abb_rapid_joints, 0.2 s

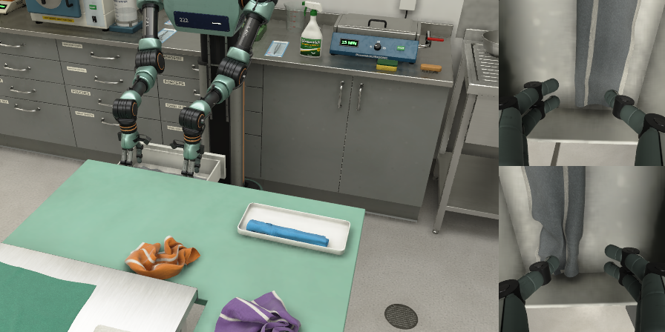R joints 33 -12 54 -8 -87 7, 576 -117 801, -1 4 -100, 100 -1 -1, 54, tips 0 -36 145, 12 35 147, -12 35 147. L joints 33 -12 54 -8 -87 7, 575 116 801, -1 -4 -100, -100 0 1, 54, tips 0 36 146, 12 -35 147, -12 -35 147. Torso joints 780. Base. Camera 2054 739 1884, -81 -22 -55, -27 96 1
T_ROB_R: MoveAbsJ [32.6,-12.2,53.9,-8.2,-87.2,7.5], vmax, fine, tool0;
T_ROB_R: g_MoveTo 54.0;
T_ROB_R: Set_thumb [0.0,-36.1,145.4];
T_ROB_R: Set_index [11.5,35.1,146.6];
T_ROB_R: Set_middle [-11.5,34.8,146.7];
T_ROB_L: MoveAbsJ [32.6,-12.3,53.7,-8.3,-87.3,7.0], vmax, fine, tool0;
T_ROB_L: g_MoveTo 54.2;
T_ROB_L: Set_thumb [0.0,36.3,145.6];
T_ROB_L: Set_index [11.5,-35.3,146.5];
T_ROB_L: Set_middle [-11.5,-34.8,146.7];
Set_torso [780.5];
Set_base [0.0,0.0,0.0];

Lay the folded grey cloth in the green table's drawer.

T_ROB_R: MoveAbsJ [32.4,-12.4,56.0,-8.3,-89.9,7.2], vmax, fine, tool0;
T_ROB_R: g_MoveTo 54.3;
T_ROB_R: Set_thumb [0.0,-35.6,145.4];
T_ROB_R: Set_index [11.5,34.9,147.0];
T_ROB_R: Set_middle [-11.5,34.7,146.7];
T_ROB_L: MoveAbsJ [32.6,-12.5,55.7,-8.3,-90.3,6.8], vmax, fine, tool0;
T_ROB_L: g_MoveTo 54.6;
T_ROB_L: Set_thumb [0.0,36.2,145.7];
T_ROB_L: Set_index [11.5,-35.4,146.5];
Set_base [0.2,-0.2,0.0];
